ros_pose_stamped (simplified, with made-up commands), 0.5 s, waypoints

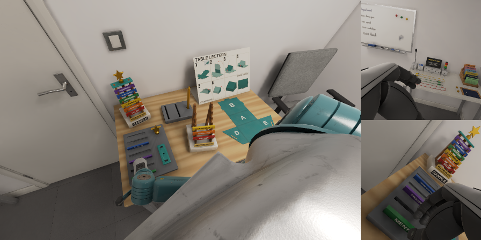R 358 -68 846, 8 -3 -100, 93 -37 8, 18, tips 15 30 124, 21 63 125, 4 64 125. L 381 484 1344, 75 14 -64, 15 -99 -4, 96, tips 15 12 123, 21 -106 124, 4 -106 125. Base. Head -42 51. Camera 90 -51 1479, 47 -42 -77, -67 -75 0
right_pose: {position: {x: 0.3577, y: -0.0680, z: 0.8460}, orientation: {x: 0.827, y: 0.561, z: 0.022, w: 0.034}}
right_gripper: {position: 0.0180}
right_thumb: {thumb_x: 0.0150, thumb_y: 0.0303, thumb_z: 0.1243}
right_index: {index_x: 0.0211, index_y: 0.0632, index_z: 0.1252}
right_middle: {middle_x: 0.0041, middle_y: 0.0635, middle_z: 0.1251}
left_pose: {position: {x: 0.3811, y: 0.4845, z: 1.3445}, orientation: {x: -0.905, y: -0.061, z: -0.419, w: 0.051}}
left_gripper: {position: 0.0960}
left_thumb: {thumb_x: 0.0151, thumb_y: 0.0120, thumb_z: 0.1231}
left_index: {index_x: 0.0212, index_y: -0.1056, index_z: 0.1243}
left_middle: {middle_x: 0.0041, middle_y: -0.1062, middle_z: 0.1253}
base: {forward: 0.0000, left: 0.0000, turn_left: 0.000}
head: {pan: -0.729, tilt: 0.887}

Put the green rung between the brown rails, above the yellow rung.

right_pose: {position: {x: 0.3589, y: -0.0680, z: 0.8304}, orientation: {x: 0.827, y: 0.562, z: 0.003, w: 0.001}}
right_gripper: {position: 0.0158}
right_thumb: {thumb_x: 0.0151, thumb_y: 0.0312, thumb_z: 0.1243}
right_index: {index_x: 0.0211, index_y: 0.0620, index_z: 0.1252}
right_middle: {middle_x: 0.0040, middle_y: 0.0629, middle_z: 0.1251}
left_pose: {position: {x: 0.3812, y: 0.4844, z: 1.3445}, orientation: {x: -0.905, y: -0.061, z: -0.419, w: 0.051}}
